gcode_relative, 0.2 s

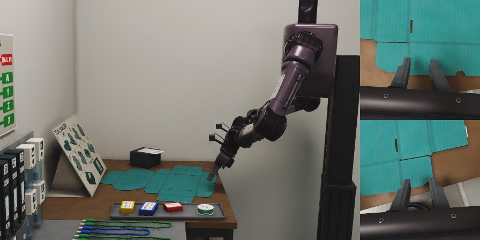R 400 -216 63, 50 9 -86, 0 -99 -10, 30. L 400 35 62, 51 0 -86, 0 -100 0, 30. Base. Camera 204 1823 589, 18 -97 -16, -98 -19 3

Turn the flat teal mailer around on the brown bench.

T1 G91 G1 X18.6 Y-5.8 Z-1.1 A-0.6 B0.3 C0.0 S26.2
T2 G91 G1 X16.3 Y16.9 Z-0.6 A-0.2 B0.5 C0.0 S25.4
